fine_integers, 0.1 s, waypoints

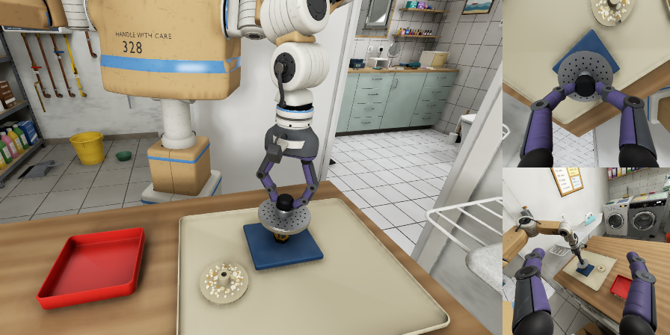R 365 -10 508, 43 88 -20, 83 -47 -31, 126, tips 0 -74 146, 0 74 147. L 428 412 120, 0 0 -100, -26 -96 -1, 27, tips 0 21 146, 0 -23 147. Base. Camera 830 407 398, -87 -13 -47, -17 99 3
36507,-976,50828,-17952,-7594,-11902,12610,0,-7438,14612,0,7362,14674,42771,41245,12023,-31086,4152,-66,2681,0,2051,14567,0,-2290,14658,0,0,0

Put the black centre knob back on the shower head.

36543,-1021,50816,-17945,-7587,-11907,12610,0,-7437,14613,0,7361,14675,42827,41259,12008,-31431,-1038,-7,3268,0,2451,14567,0,-2690,14658,-1,-1,-1
